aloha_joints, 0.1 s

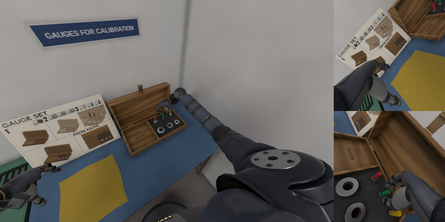R joints 37 31 -22 76 57 -71 -30, 628 -262 69, -1 0 -100, 76 65 -1, 26, tips 15 26 124, 24 67 125, 6 67 125, -10 40 63, -22 40 58. L joints -5 37 14 133 45 -89 5, 415 317 145, 1 0 -100, -97 23 -1, 92, tips 15 5 125, 24 -101 126, 6 -102 126, -10 -40 66, -22 -39 60. Torso joints 790. Base. Camera 124 -37 645, 64 -32 -70, -45 -89 0
[-0.093, 0.646, 0.248, 2.324, 0.777, -1.546, 0.080, 0.95, 0.015, 0.005, 0.125, 0.024, -0.101, 0.126, 0.006, -0.102, 0.126, -0.010, -0.040, 0.066, -0.022, -0.039, 0.060, 0.640, 0.543, -0.391, 1.331, 0.988, -1.231, -0.522, 0.27, 0.015, 0.026, 0.124, 0.024, 0.067, 0.125, 0.006, 0.067, 0.125, -0.010, 0.040, 0.063, -0.022, 0.040, 0.058, 0.790, 0.000, 0.000, 0.000]

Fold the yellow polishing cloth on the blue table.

[-0.285, 0.568, 0.310, 2.354, 0.706, -1.398, 0.023, 0.74, 0.015, -0.006, 0.125, 0.024, -0.089, 0.126, 0.006, -0.091, 0.126, -0.010, -0.040, 0.066, -0.021, -0.039, 0.061, 0.638, 0.550, -0.384, 1.435, 0.958, -1.284, -0.434, 0.43, 0.015, 0.015, 0.124, 0.024, 0.078, 0.125, 0.006, 0.078, 0.125, -0.010, 0.039, 0.065, -0.021, 0.039, 0.059, 0.790, 0.000, 0.000, 0.000]
